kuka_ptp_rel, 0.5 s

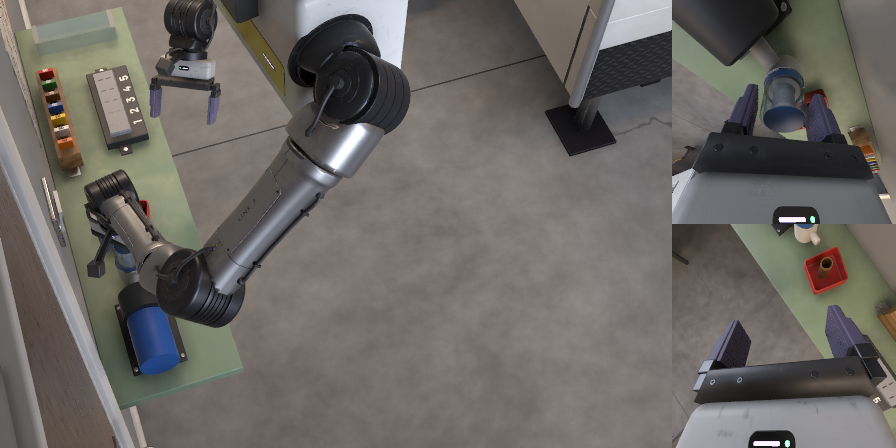R joints -50 40 -17 134 -152 33 -25, 151 -185 204, 42 55 -72, 79 -61 0, 94. L joints 49 9 -104 85 49 -70 -59, 349 -34 102, 0 0 -100, 54 -84 0, 59. Torso joints 680. Base. Camera 546 993 1803, -28 -44 -85, -87 50 2

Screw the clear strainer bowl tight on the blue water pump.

L: PTP_REL {A1 -3.29, A2 0.69, A3 4.67, A4 0.00, A5 -2.87, A6 -2.79, A7 16.44}
